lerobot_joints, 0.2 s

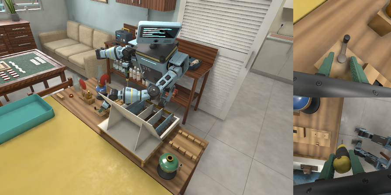R joints 112 32 -67 136 -77 107 172, 308 -118 229, 1 0 -100, -92 -39 0, 32. L joints 89 0 -68 54 -117 56 -12, 648 -92 31, 30 -49 -82, -85 -52 0, 39. Torso joints 419. Base. Camera 1250 805 942, -65 -47 -59, -63 78 7
{"right_j1.pos": 111.5, "right_j2.pos": 32.3, "right_j3.pos": -67.2, "right_j4.pos": 136.5, "right_j5.pos": -77.3, "right_j6.pos": 106.9, "right_j7.pos": 172.4, "right_grip.pos": 29, "left_j1.pos": 89.5, "left_j2.pos": 0.0, "left_j3.pos": -68.5, "left_j4.pos": 53.9, "left_j5.pos": -116.5, "left_j6.pos": 56.3, "left_j7.pos": -11.9, "left_grip.pos": 36, "t1.pos": 418.6, "forward.pos": 0.0, "left.pos": 0.0, "turn_left.pos": 0.0}

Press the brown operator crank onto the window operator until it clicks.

{"right_j1.pos": 111.5, "right_j2.pos": 32.3, "right_j3.pos": -67.2, "right_j4.pos": 136.5, "right_j5.pos": -77.2, "right_j6.pos": 106.9, "right_j7.pos": 172.4, "right_grip.pos": 0, "left_j1.pos": 89.2, "left_j2.pos": -0.2, "left_j3.pos": -68.6, "left_j4.pos": 53.4, "left_j5.pos": -116.6, "left_j6.pos": 55.8, "left_j7.pos": -12.3, "left_grip.pos": 36, "t1.pos": 418.7, "forward.pos": -0.2, "left.pos": 0.0, "turn_left.pos": 0.0}
